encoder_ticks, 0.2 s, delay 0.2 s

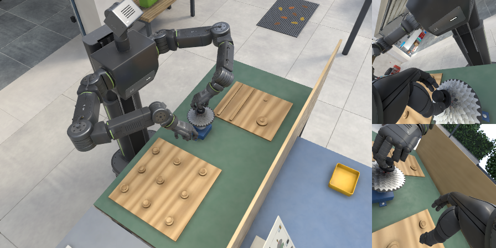R joints 101 47 -91 112 -98 60 -151, 513 -91 212, 0 0 -100, 76 65 0, 60, tips 12 3 105, 20 76 105, 5 76 105, -8 34 55, -18 33 50. L joints 103 42 -100 98 136 -76 -76, 438 95 194, -1 -2 -100, 58 81 -2, 33, tips 13 -16 104, 20 -61 105, 5 -62 105, -9 -35 49, -18 -34 44. Torso joints 717. Base. Camera 1067 -626 1259, -45 44 -78, 74 67 -4
3194,2584,1009,3323,937,2731,329,60,12,3,105,20,76,105,5,76,105,-8,34,55,-18,33,50,3225,2522,906,3163,3599,1189,1182,33,13,-16,104,20,-61,105,5,-62,105,-9,-35,49,-18,-34,44,717,0,0,2048

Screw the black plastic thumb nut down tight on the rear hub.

3194,2584,1009,3324,936,2731,330,59,13,4,105,20,76,105,5,76,105,-8,34,55,-18,33,49,3267,2587,863,3255,3552,1341,1384,34,13,-16,104,20,-62,105,5,-63,105,-9,-34,55,-18,-33,47,717,0,0,2048
